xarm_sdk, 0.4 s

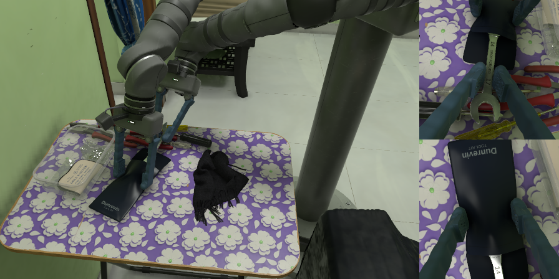R 744 20 21, 30 17 -94, 52 -86 0, 59. L 633 -51 38, 60 40 -69, 55 -83 0, 10. Camera 898 574 630, -40 -62 -67, -84 54 1
right.set_servo_cartesian([744.5, 19.8, 20.9, 179.8, -20.1, 31.2])
right.set_gripper_position(406)
left.set_servo_cartesian([632.8, -50.8, 37.7, -179.7, -46.2, 33.2])
left.set_gripper_position(71)

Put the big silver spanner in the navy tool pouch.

right.set_servo_cartesian([744.3, 20.0, 20.1, 179.8, -20.2, 31.1])
right.set_gripper_position(404)
left.set_servo_cartesian([662.3, -30.0, 36.7, -179.8, -47.0, 31.4])
left.set_gripper_position(0)
